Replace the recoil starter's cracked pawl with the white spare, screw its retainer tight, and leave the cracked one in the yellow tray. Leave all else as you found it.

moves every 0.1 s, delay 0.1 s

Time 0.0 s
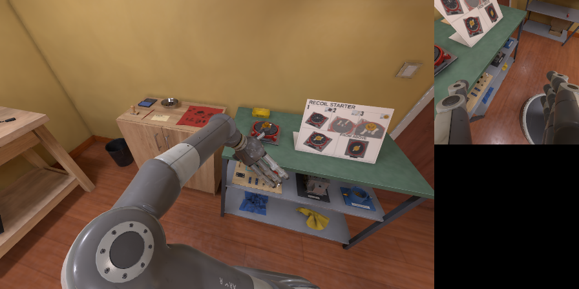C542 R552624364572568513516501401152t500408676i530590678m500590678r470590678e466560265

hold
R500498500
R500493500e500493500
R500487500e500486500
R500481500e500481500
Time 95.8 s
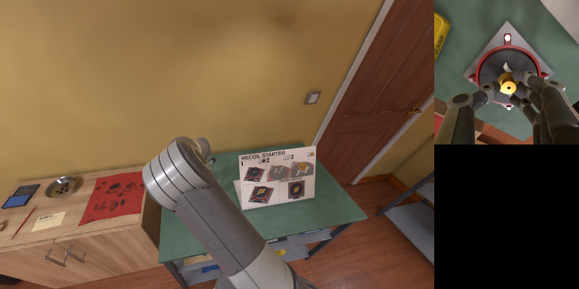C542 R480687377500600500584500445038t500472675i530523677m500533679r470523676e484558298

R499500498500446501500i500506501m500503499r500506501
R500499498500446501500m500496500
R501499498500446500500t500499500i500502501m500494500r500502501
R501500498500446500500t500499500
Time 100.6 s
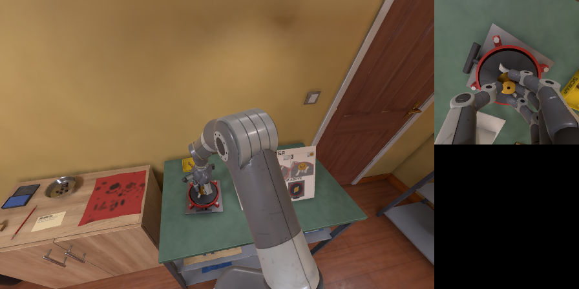C542 R481687375500600500469500595022t500481674i530511675m500526679r470512675e510549310

R497501500500556500500
R497500501500556500500
R497500502499556500500
R497501502499556500500t500512496i500499500m500484496r500499500
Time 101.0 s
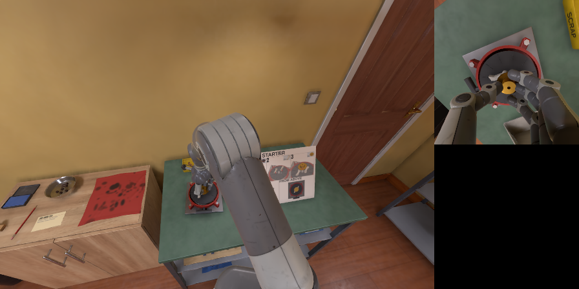C542 R480687375500600500553500584022t500481674i530511675m500526679r470512675e502550306

R498501502500556499500e475508489
R498501503500556499500
R499501503500556500500t500513495m500482495
R500501503500556500500
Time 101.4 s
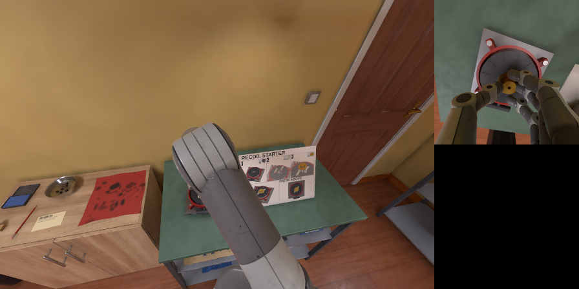C542 R480687376500600500597500524022t500482674i530510675m500527679r470511675e494553303

R501501503500557500500
R501501503500556500500
R502501502500556500500t500511496
R503501501500556499500
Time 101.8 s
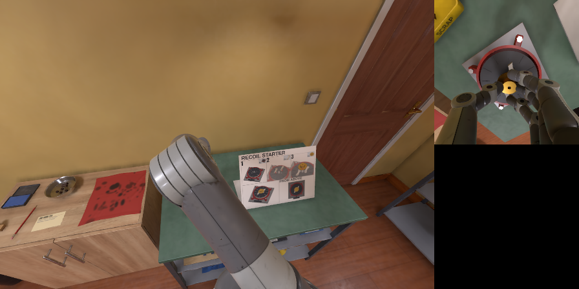C542 R480686377500600500580500440022t500482674i530510675m500527679r470511675e485557298

R502501501500547499500
R502501500500534500500
R502501500500519500500
R501501500500506500500t500511496
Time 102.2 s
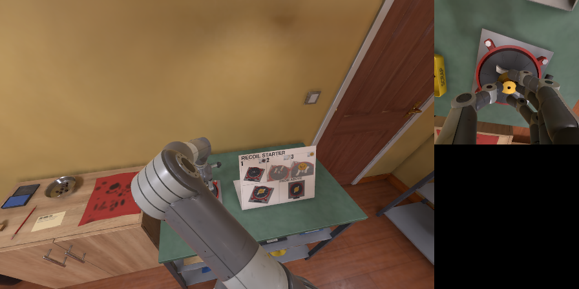C542 R480687377500600500527500404022t500481675i530510675m500527679r470511675e476563294

hold
Rt500510496
Rt500509496m500484495
R500501500500498500500t500504498m500493498
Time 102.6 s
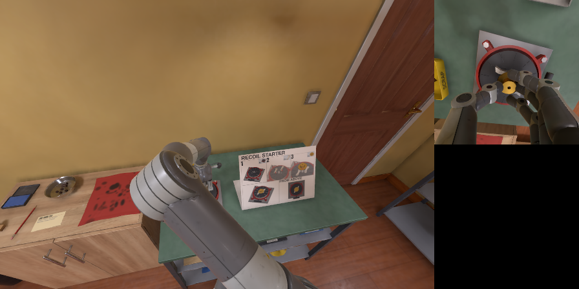C542 R480687377500600500526500404022t500481675i530510675m500527679r470511675e476563295

R500501500500496500500t500499500m500501500
R500501499500493500500t500498500i500502500m500502500r500502500
R500501499500489500500t500497500i500504500m500503500r500504500
R500501499500482500500t500496500i500505500m500504500r500505500
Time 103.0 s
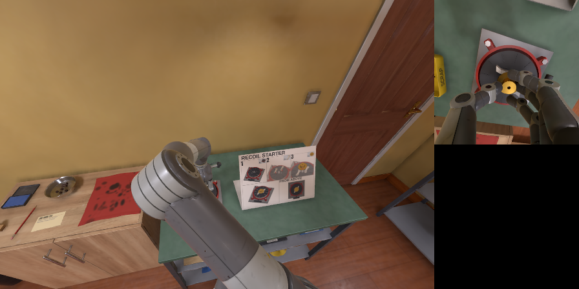C542 R480687377500600500536500407026t500479675i530511675m500528679r470512675e477562295

R500500500500475500500t500490501i500514502m500509500r500514502
R500500500500464500500t500489500i500515502m500509499r500514502
R499500499500452501500t500492501i500513502m500508499r500512502
R500500498500447501500m500502499r500507501
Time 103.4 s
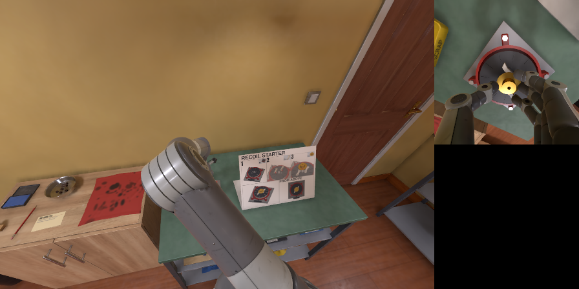C542 R480687377500600500573500432042t500470675i530524677m500536678r470524677e481560297

R500499498501446500500i500504501m500496500r500504501
R499499498501446500500m500493500
R500500498500446500500
R501500498499446500500
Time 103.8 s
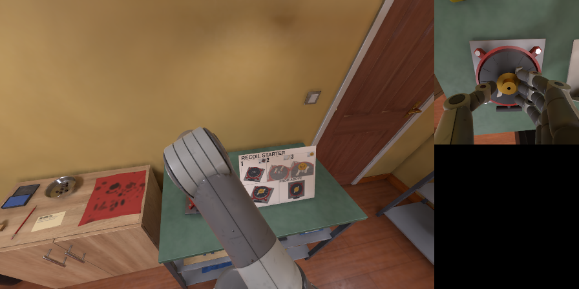C542 R480687376500600500598500520041t500468676i530529678m500532678r470529678e493553302

R501500498499445500500
R501499499500445501500
R502500499500446501500m500499500
R502500499500446500500
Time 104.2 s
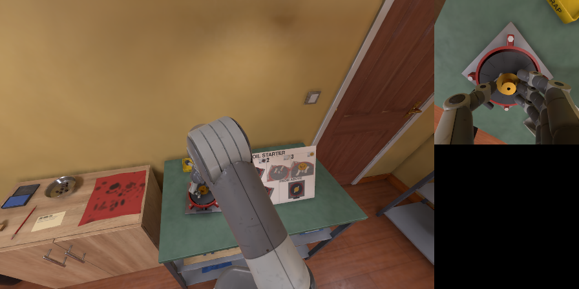C542 R480687375500600500548500588040t500468676i530529678m500531678r470530678e502550306

R502500499500446500500
R502499500500446500500
R502499501500446500500e515499508
R502500501500446500500
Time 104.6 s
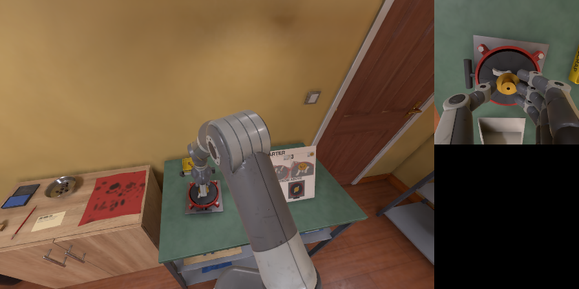C542 R481687375500600500476500597039t500468676i530529678m500530678r470530678e509549309

R501500501499446500500
R502500501499446500500
R502500502500446500500
R501500501500446500500
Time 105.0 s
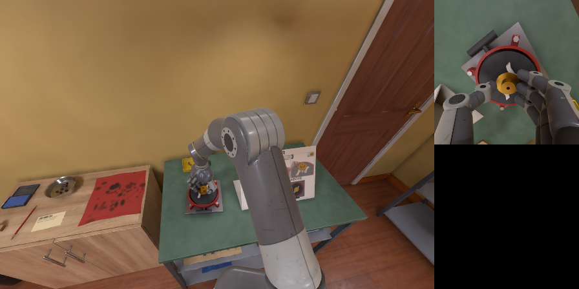C542 R482687376500600500411500546039t500468676i530529678m500530678r470530678e516549313

R500500501500446501500
R500500502500446501500
R500500502500446500500
R499500502500446500500
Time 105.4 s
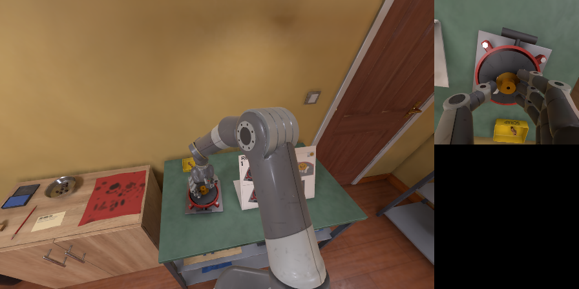C542 R482687376500600500407500464039t500468676i530529678m500530678r470530678e524551317

R498500501500446500500
R499500501500446500500
R499500501500446500500e511505507
R499500501500455500500
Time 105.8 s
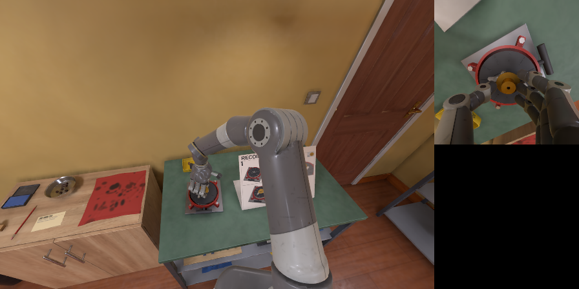C542 R481687377500600500466500406039t500468676i530529678m500530678r470530678e531553321

R499500500500467500500
R499500500500481500500
hold
hold
